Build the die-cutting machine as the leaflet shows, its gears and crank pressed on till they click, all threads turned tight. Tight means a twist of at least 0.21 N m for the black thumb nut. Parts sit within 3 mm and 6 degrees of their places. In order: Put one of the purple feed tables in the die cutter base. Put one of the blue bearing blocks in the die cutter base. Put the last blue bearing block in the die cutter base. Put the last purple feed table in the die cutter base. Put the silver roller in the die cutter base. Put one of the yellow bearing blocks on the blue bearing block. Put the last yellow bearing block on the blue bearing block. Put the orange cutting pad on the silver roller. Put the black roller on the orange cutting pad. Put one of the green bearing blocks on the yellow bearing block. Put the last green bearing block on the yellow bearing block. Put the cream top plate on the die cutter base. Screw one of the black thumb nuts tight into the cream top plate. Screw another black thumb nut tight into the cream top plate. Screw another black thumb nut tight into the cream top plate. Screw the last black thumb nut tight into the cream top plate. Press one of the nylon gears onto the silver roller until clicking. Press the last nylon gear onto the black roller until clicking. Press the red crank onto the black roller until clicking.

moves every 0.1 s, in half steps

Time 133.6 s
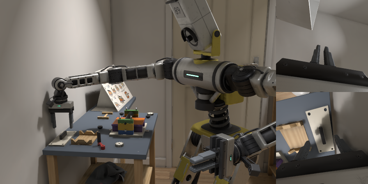C512 R402614576500600500400500508060e466556610 L533586420415500447500400500013e639545440

R500500500500500500461
hold
hold
hold
R500510500
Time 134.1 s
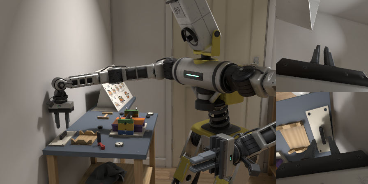C512 R402614576500600500400500509036e466556610 L533586420415500447500400500013e639545440

R497528500
R497540500
R497540500
R497534500
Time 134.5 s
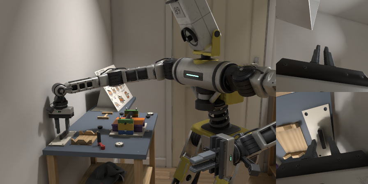C512 R402622576500600500400500509036e466558608 L533586420415500447500400500013e639545440

R497528500
R500520500
hold
hold
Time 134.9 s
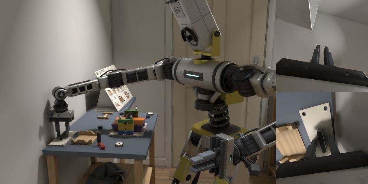C512 R402625576500600500400500509036e466560607 L533586420415500447500400500013e639545440

hold
hold
R500500500500500500464
hold
hold
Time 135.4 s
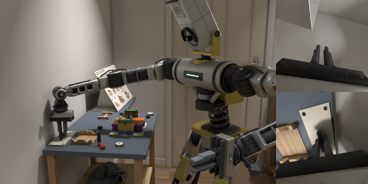C512 R402625576500600500400500509013e466560607 L533586420415500447500400500013e639545440

hold
R500496500
R500474500
R500448500
R500424497
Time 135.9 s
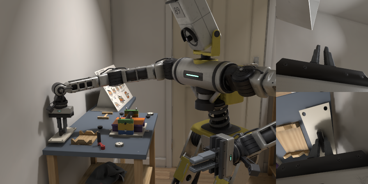C512 R402618576500600500400500509013e466558608 L533586420415500447500400500013e639545440

R507412498
R535420492500494500500
R568440483500490500500
R591460477500486500500
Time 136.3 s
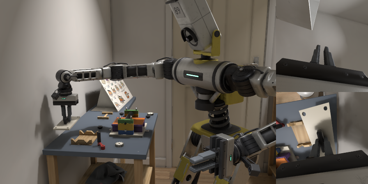C512 R411604573499600500400499504013e467552617 L533586420415500447500400500013e639545440

R601472474498484499500
R607478474500484497500
R608478472500484497500
R608478472500484497500
